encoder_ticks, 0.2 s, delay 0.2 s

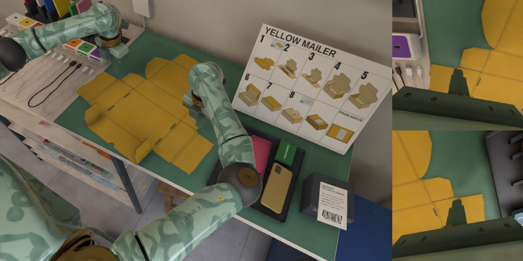R joints 96 28 -80 79 121 -117 95, 603 -162 55, -1 -1 -100, -10 -100 1, 0. L joints 91 26 -68 66 116 -125 73, 643 214 55, -1 1 -100, -10 -99 -1, 0. Torso joints 206. Base. Camera 171 -353 747, 49 23 -84, 51 -85 7
3145,2364,1133,2943,3422,721,3124,0,3086,2348,1275,2794,3369,629,2882,0,206,0,0,2048

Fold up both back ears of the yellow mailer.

3093,2339,1151,2853,3336,774,3025,0,3052,2295,1299,2664,3254,714,2749,0,206,0,0,2048
